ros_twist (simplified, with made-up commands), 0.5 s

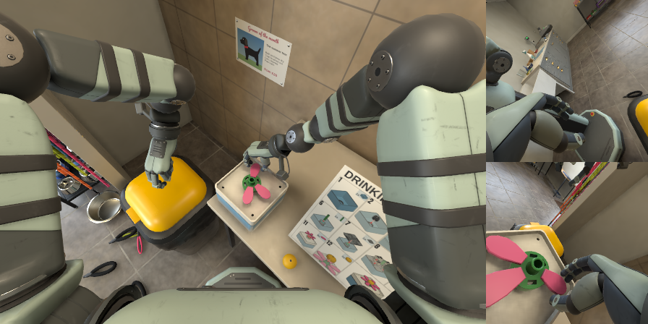R 469 -42 139, -3 2 -100, 48 88 0, 33, tips 12 17 105, 20 63 105, 5 61 105, -8 35 49. L 388 200 230, 1 0 -100, 96 -28 1, 34, tips 12 -16 105, 20 -63 105, 6 -63 105, -9 -34 55. Base. Head 0 57. Camera 125 0 700, 54 0 -84, 0 -100 0

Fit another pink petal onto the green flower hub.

right_twist: {linear: {x: 0.002, y: -0.003, z: 0.090}, angular: {x: -0.02, y: -0.02, z: 0.00}}
right_gripper: {position: 0.034}
right_thumb: {thumb_x: 0.000, thumb_y: 0.000, thumb_z: 0.000}
right_index: {index_x: 0.000, index_y: 0.000, index_z: 0.000}
right_middle: {middle_x: 0.000, middle_y: 0.000, middle_z: 0.000}
right_ring: {ring_x: 0.000, ring_y: -0.002, ring_z: 0.008}
left_twist: {linear: {x: 0.001, y: 0.000, z: 0.000}, angular: {x: 0.00, y: 0.00, z: 0.00}}
left_gripper: {position: 0.034}
left_thumb: {thumb_x: 0.000, thumb_y: 0.000, thumb_z: 0.000}
left_index: {index_x: 0.000, index_y: 0.000, index_z: 0.000}
left_middle: {middle_x: 0.000, middle_y: 0.000, middle_z: 0.000}
left_ring: {ring_x: 0.000, ring_y: 0.000, ring_z: 0.000}
cmd_vel: {linear: {x: 0.000, y: 0.000}, angular: {z: 0.000}}
head: {pan: 0.00, tilt: 0.00}
